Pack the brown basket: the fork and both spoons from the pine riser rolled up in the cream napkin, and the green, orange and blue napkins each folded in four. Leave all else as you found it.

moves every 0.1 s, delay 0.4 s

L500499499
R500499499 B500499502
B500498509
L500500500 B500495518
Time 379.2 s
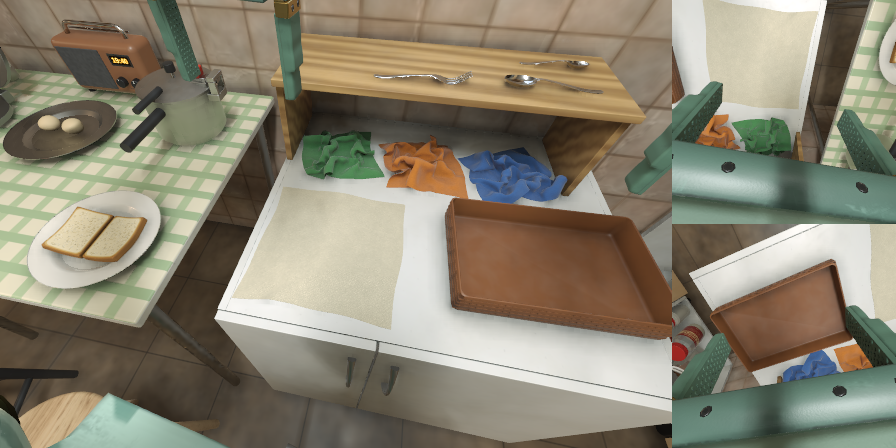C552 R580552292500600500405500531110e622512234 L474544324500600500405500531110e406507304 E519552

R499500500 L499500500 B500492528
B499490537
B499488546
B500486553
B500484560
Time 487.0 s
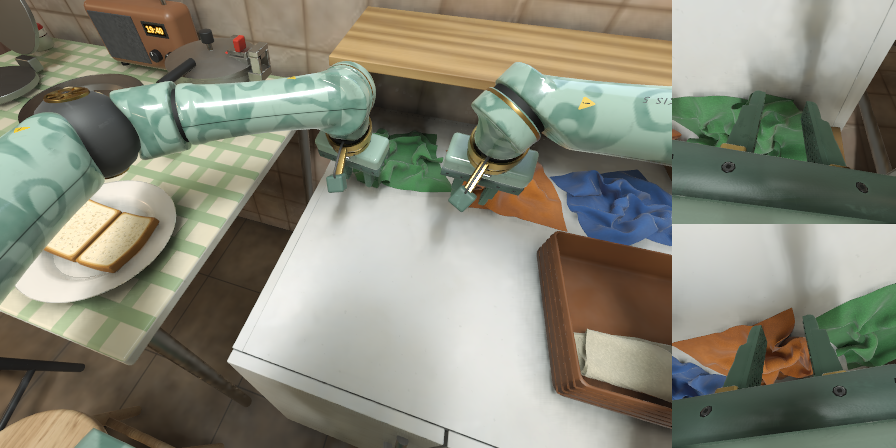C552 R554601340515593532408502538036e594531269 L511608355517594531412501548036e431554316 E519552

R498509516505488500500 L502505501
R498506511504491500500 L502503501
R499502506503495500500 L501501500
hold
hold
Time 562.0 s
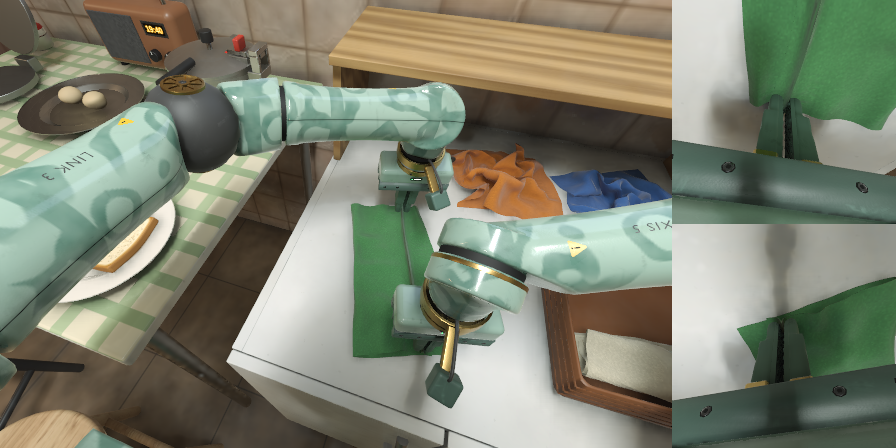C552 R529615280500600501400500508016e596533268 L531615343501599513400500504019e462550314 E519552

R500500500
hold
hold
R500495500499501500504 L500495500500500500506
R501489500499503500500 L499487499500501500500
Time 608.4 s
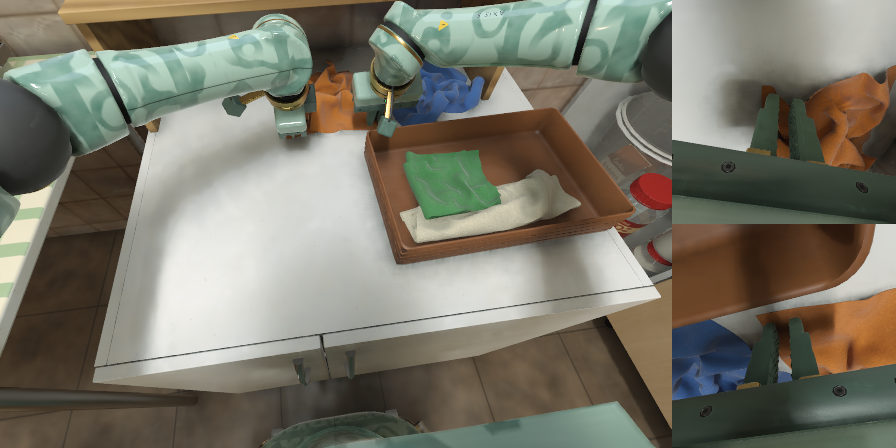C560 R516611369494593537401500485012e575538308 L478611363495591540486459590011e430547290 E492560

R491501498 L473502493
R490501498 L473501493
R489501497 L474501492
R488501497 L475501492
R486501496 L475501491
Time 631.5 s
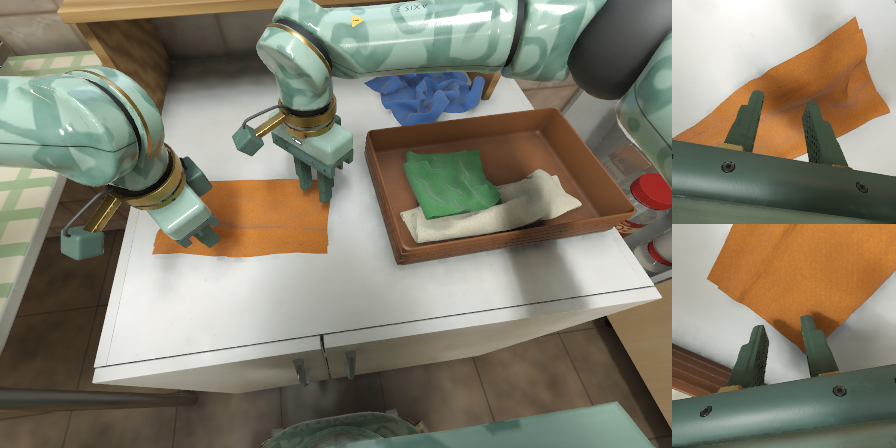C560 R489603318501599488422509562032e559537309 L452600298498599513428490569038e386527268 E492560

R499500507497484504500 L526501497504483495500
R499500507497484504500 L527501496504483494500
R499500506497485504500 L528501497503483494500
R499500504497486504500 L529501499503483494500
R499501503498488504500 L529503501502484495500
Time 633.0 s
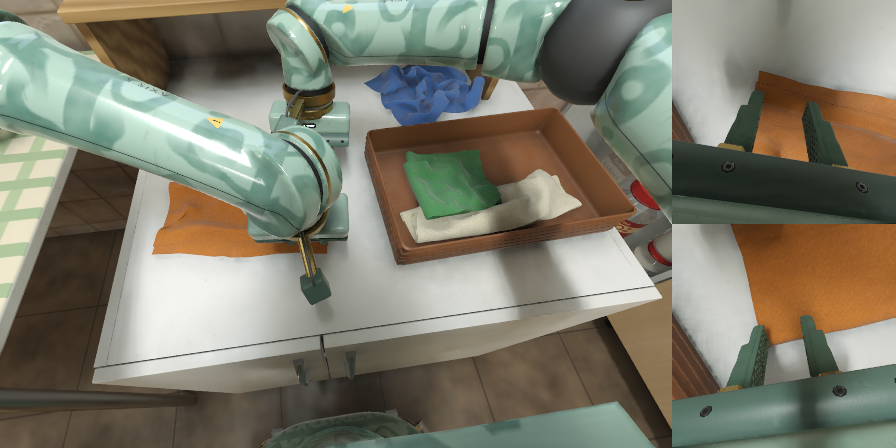C560 R488607326499597477400499501032e554539309 L489607298499597526400500496038e421526288 E492560

R500503500 L500503500500501500500
R500506500 L500507500499503500500
R500508500 L500509500499504500500
R500508500501500500500 L500509500499504500500
R500508500 L501508501500504500500
R500507499 L501507500500503500500
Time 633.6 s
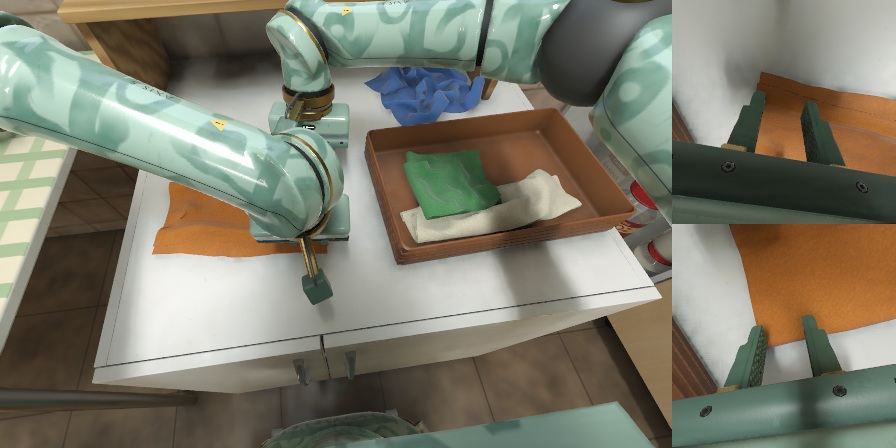C560 R488607325499597477400499501035e553539309 L489607298499597526400500497035e422527288 E492560

R500505499 L500504500500502500500
hold
hold
R499504499500499500495 L498501500500500500495
R497504499 L497501500
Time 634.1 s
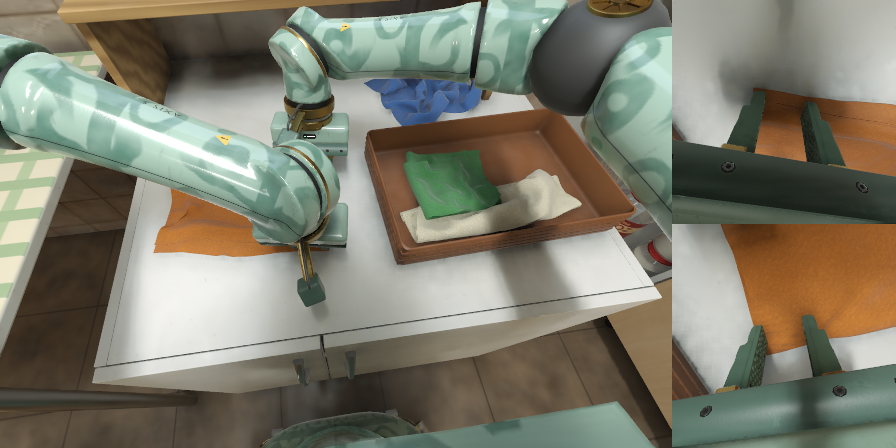C560 R488611326499597477400500501035e553542309 L489612299501597524400500503035e421531289 E492560

R496504500499500500495 L496501500500500500495
R496504500 L496501500
R496504499500500501495 L496501500499500500495
R496504499 L496501500
R496504499500500500495 L496501500500499500495
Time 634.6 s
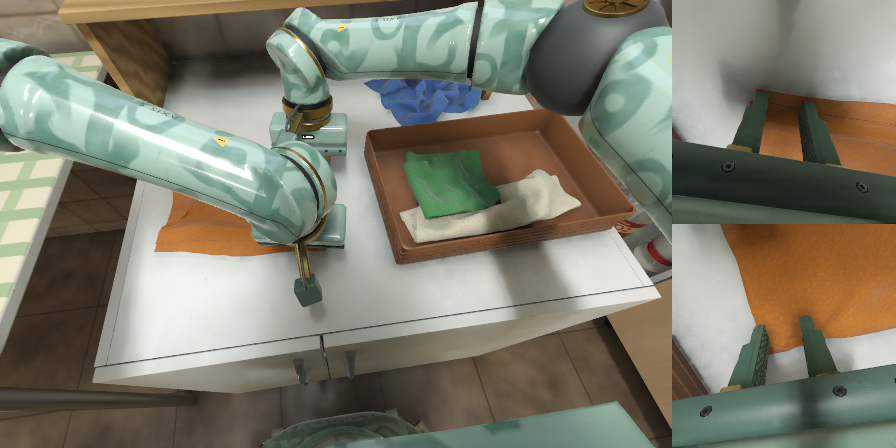C560 R487612326500598478400500500030e552542309 L488612299501597524400500504030e420532289 E492560

R496504499 L496501500
R496504499500500501495 L496501500500500500495
R496504499 L496501500
R497504499500500500496 L497501500500500500497
hold
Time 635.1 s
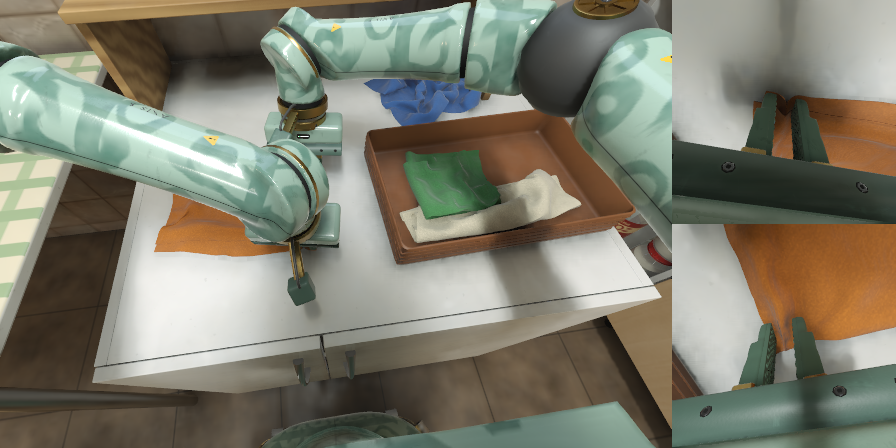C560 R485611326500597478400500501017e550542309 L487612299501597524400500504016e418531288 E492560

R499504500499500500497 L499501500500500500497
hold
R500504500500500501497
hold
L500501499499500500497
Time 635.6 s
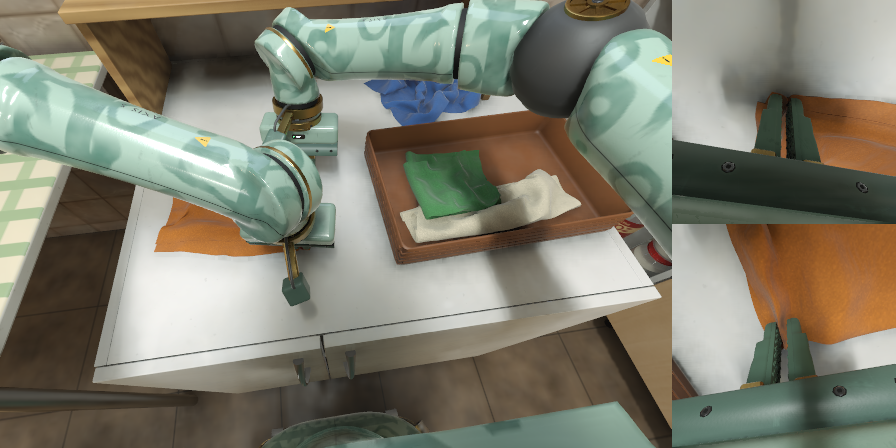C560 R484611326500597478400500501008e548542308 L485612299501597524400500504006e417531288 E492560

R500504500500500500504
hold
R500503499 L500500499500500500504
R500498499500499500500 L499496499500499500500
R500492500500498500500 L499490499500497500500
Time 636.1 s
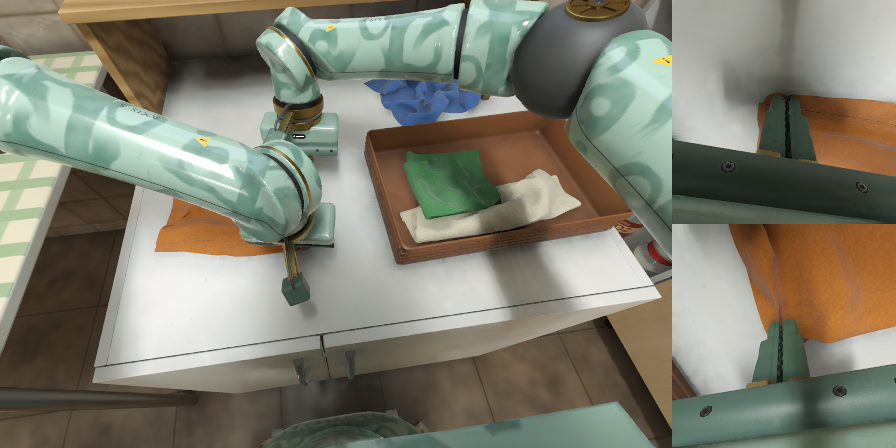C560 R484611326499597477400500501002e549542308 L485612299501597525400500504002e417531288 E492560

R499485500500498500500 L499484500500496500500
R499481499 L499482499500496500500
R499481499500499500500 L498483499
R499482499500499500500e501493500 L498483499500498501500
R499481500500499500500 L498481500
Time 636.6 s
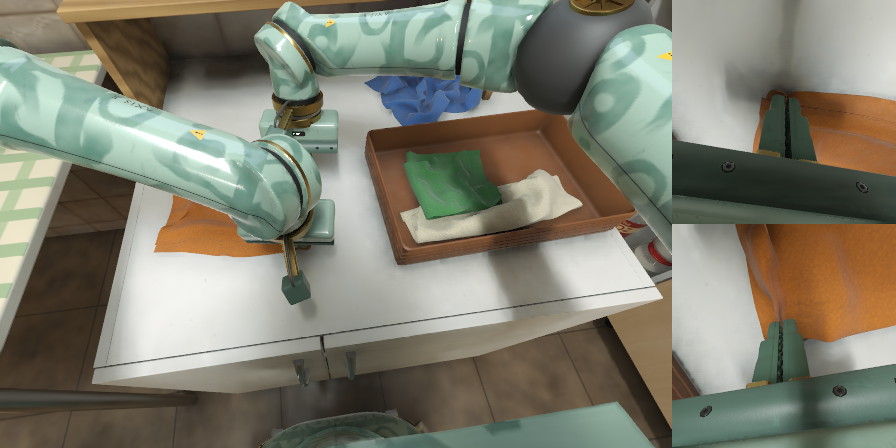C560 R484609326500597477400500499002e549541308 L485609299501597524400500501002e417530287 E492560

R499480500 L498479500500499500500
R498477500 L497478499
R497474499 L497476499
R497474499 L497474500
R497475499500501500500 L497474500500501500500
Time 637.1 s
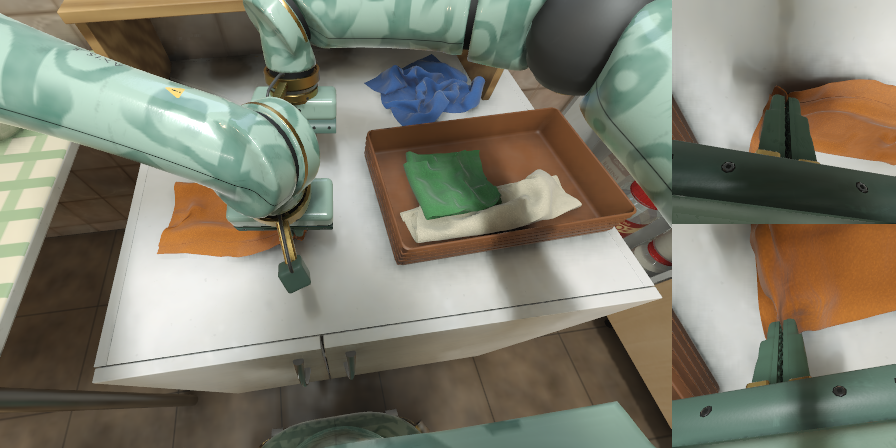C560 R483601326500597477400500498002e549536308 L484601299499597524400500498002e416522286 E492560

R498480500 L497479500
R498485500500501500500 L498485499500501500500
R499491500 L499492499
hold
L500500500
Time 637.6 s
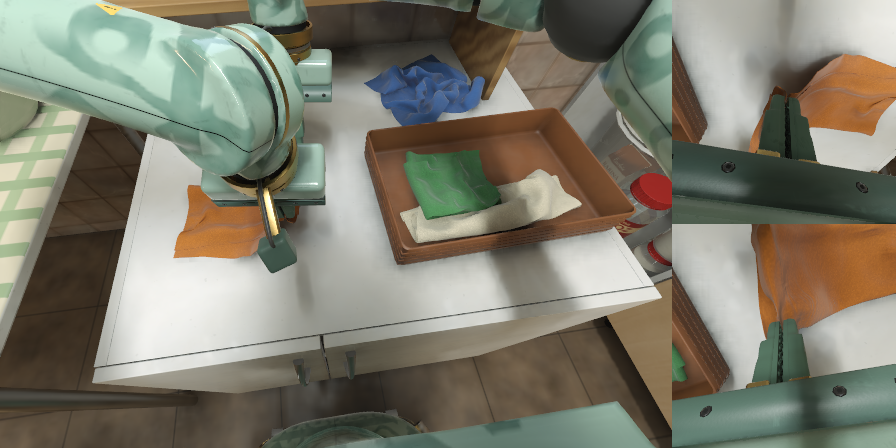C560 R482587326500597477400500498002e548528308 L482587299500597524400500498002e413513282 E492560

hold
hold
hold
R500494499 L500494499
R500487500 L499487500500501500500
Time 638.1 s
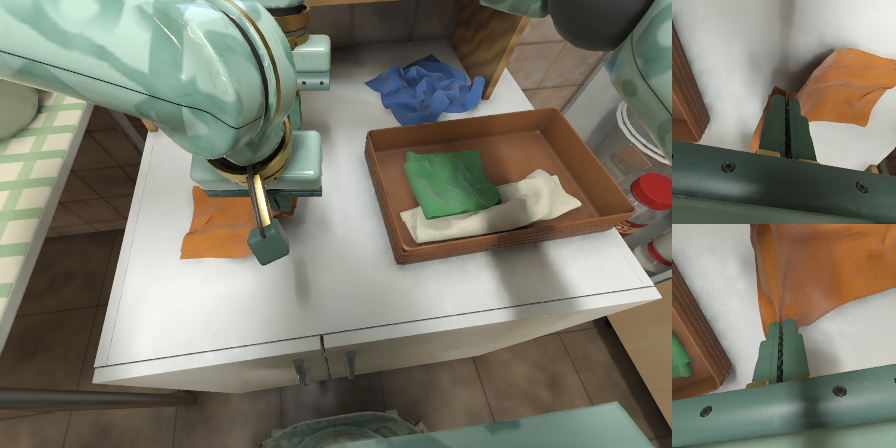C560 R482584326500597477400500499002e548526307 L482584299500597524400500499002e412510281 E492560

R500478500500501500500 L498478500e495491494
R500472501500502500500 L498472500500501500500
R501469501500502500500 L498469501500502500500
R501467501500502500500 L499468501500502501500
R501467501500502500500 L499468501500502501500
R501467502500502500500 L500467502500503500500
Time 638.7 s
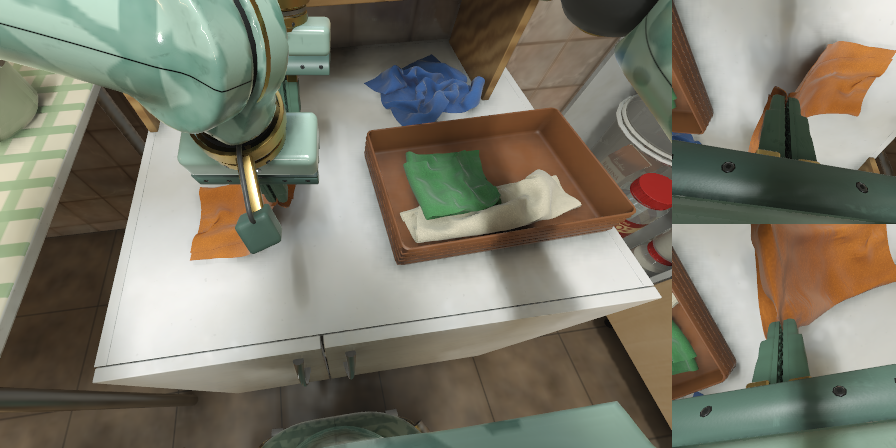C560 R482578326500597477400500500002e547523307 L481578299500597524400500500002e411508280 E492560

R503468502500503500500 L502468502500503500500
R506469502500503500500 L504468503500503500500
R512470503500504500500 L509470504500503500500
R516472504500504500500 L512472504500504500500
R519474504500504500500 L515474504500504500500
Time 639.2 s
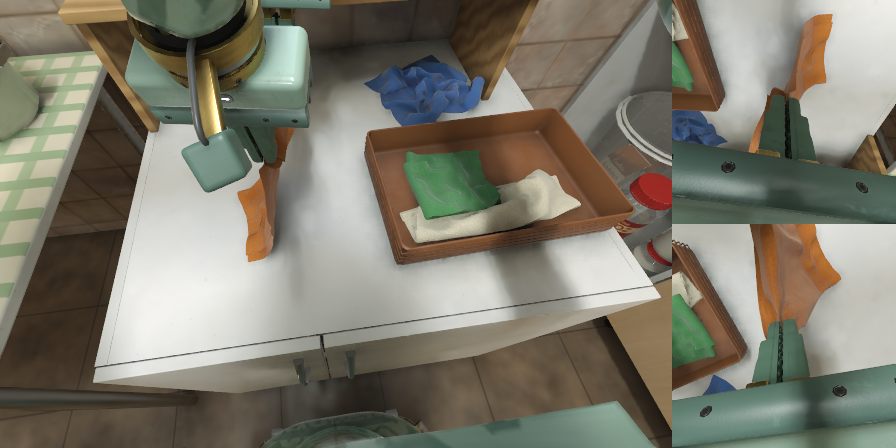C560 R482561327499597477400500504002e546513304 L481561300501597524400500505002e409499274 E492560

R522476504500504499500 L517476505500504500500
R525480504500504499500 L520480505500504500500
R527484504500504500500 L523484505500504500500e521497505
R528488504500503500500 L525488505500503500500e524498506
R527491504500503500500 L524491504500503500500e523498505
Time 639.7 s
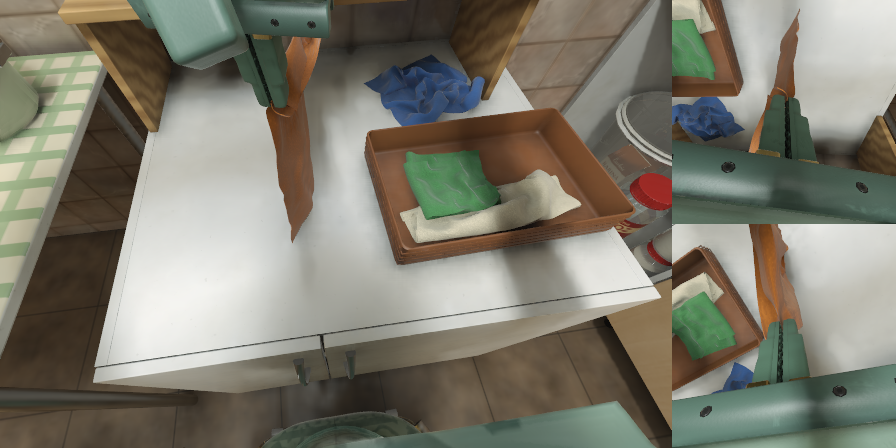C560 R490546329497597477401499511002e550505301 L487546302503597524401500511002e413493272 E492560

R521494502 L518494503e518499504
R513497501500501500500 L512497502501501500500
R506500500 L506499501
hold
R500499499
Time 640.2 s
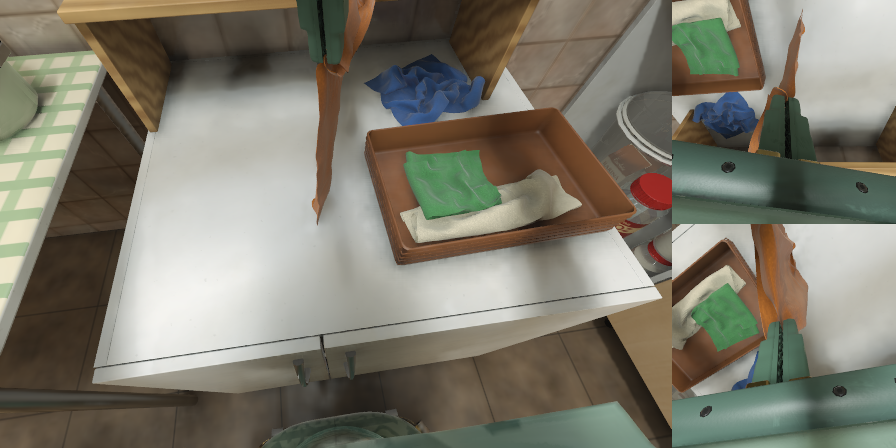C560 R503539332495597478402499517002e561500300 L498539305504597523402500517002e425490274 E492560

hold
hold
hold
R500499500500501500500
hold
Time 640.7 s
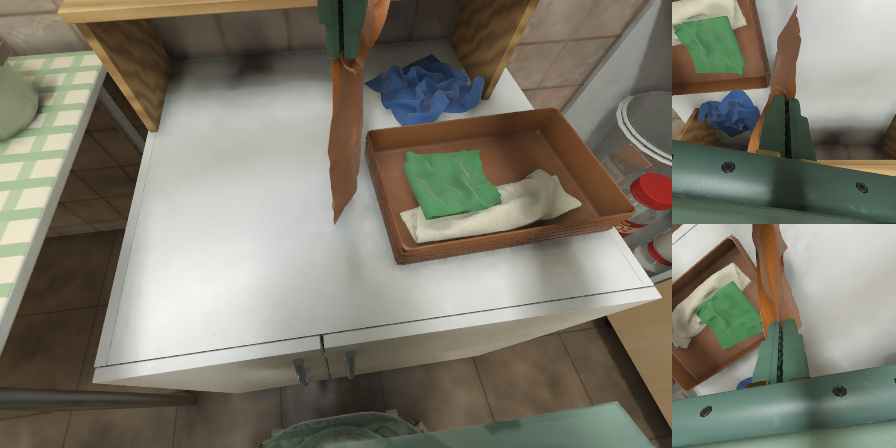C560 R506538332496597478402500518002e564500299 L501539306504597524402500518002e428490274 E492560

R500500499
B500498501
B499493503
L501500499500501500500 B498485506
B497476508
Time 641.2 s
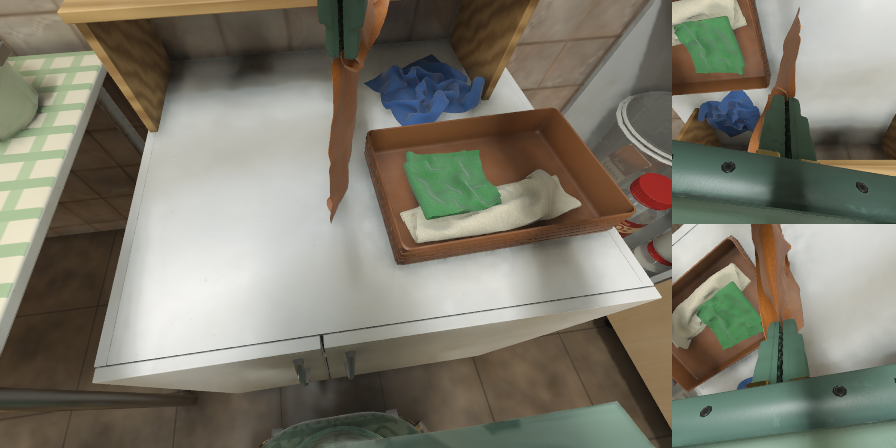C560 R506538332495597478402500519002e564500299 L501539306504597524402500518002e428490274 E492560

L502499499500500500500 B496468511
B496461514
B495455516
B495450518
B494445520
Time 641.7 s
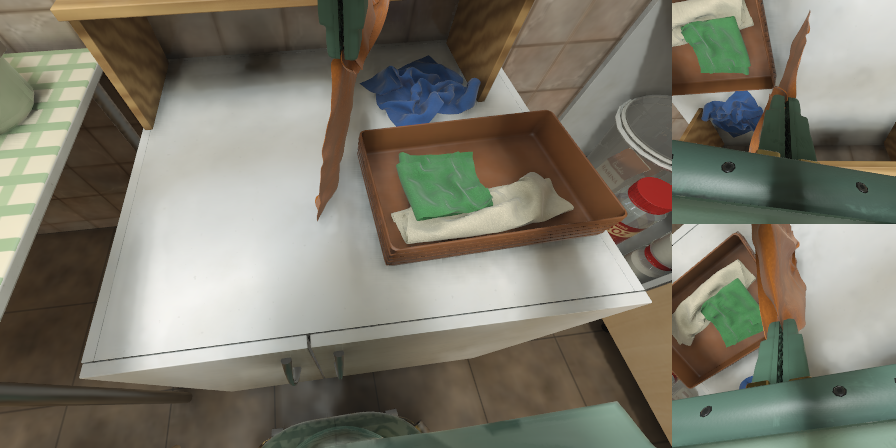C560 R506539332496597478402500518002e564500300 L501539306504597524402500518002e428490275 E492560

B494441521
B494438522
B494436523
B493436523
B493438523
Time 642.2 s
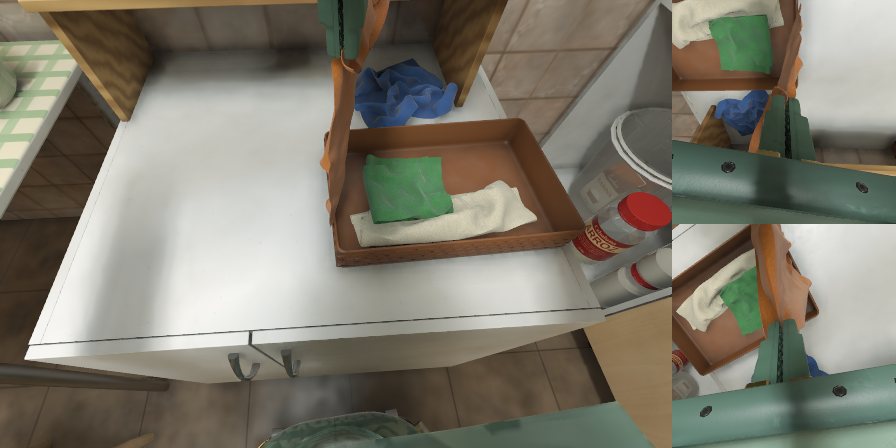C560 R506539332495597478402500518002e562500299 L501539306504597523402500518002e425490275 E492560

B494438523
B494442521
B494445519
B495451517
B495457516
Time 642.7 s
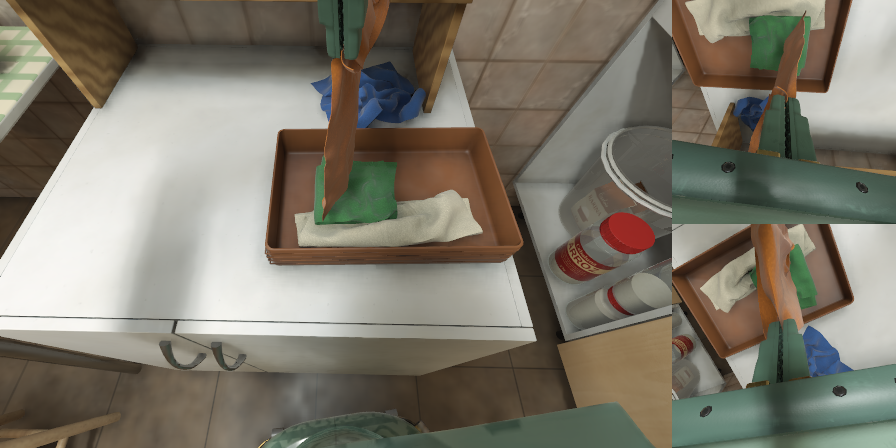C560 R506539332495597478402500519002e562500299 L501539306504597524402500518002e425490275 E492560

B496464513
B497471510
B498478508
B498486505
B499494502
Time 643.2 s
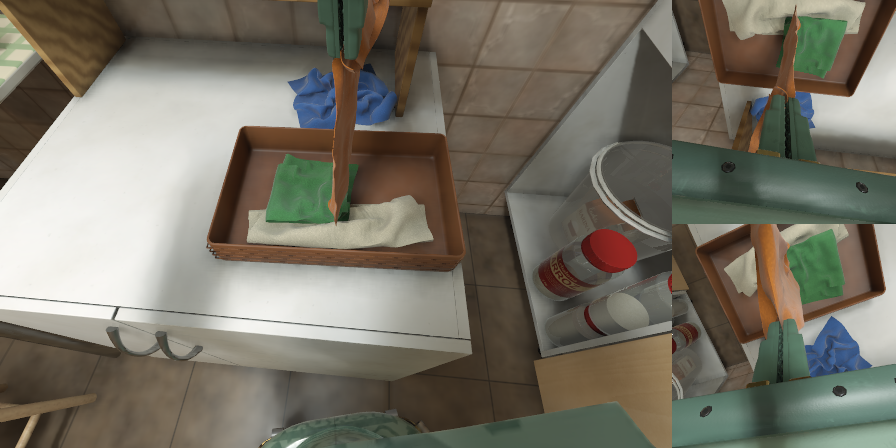C560 R506539332495597478402499519002e564500299 L501539306504597523402500518002e427490274 E492560

hold
hold
hold
hold
hold
